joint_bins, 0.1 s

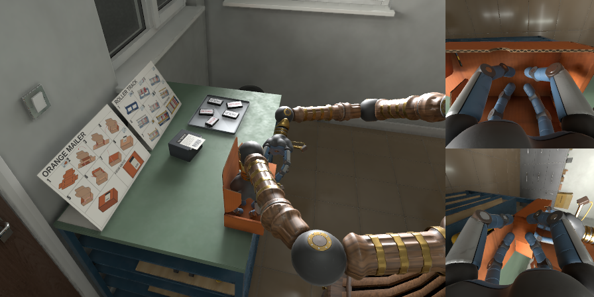R joints 69 54 -88 98 111 -68 -26, 644 -158 860, 3 88 -47, 70 31 64, 44, tips 0 -32 178, 33 0 179, 0 31 178, -32 1 179. L joints 22 86 -99 87 86 -80 19, 715 10 841, 0 0 -100, -68 73 0, 36, tips 0 28 178, 27 0 178, 0 -28 179, -29 -2 178. Torso joints 259. Base. Camera 616 713 1783, 20 -72 -67, -97 -25 -2

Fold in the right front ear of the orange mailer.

127 127 128 130 126 130 130 61 128 128 128 128 128 128 128 128 128 127 128 128 128 128 128 128 128 128 128 42 128 126 127 125 128 127 128 132 126 132 129 126 128 128 128 128
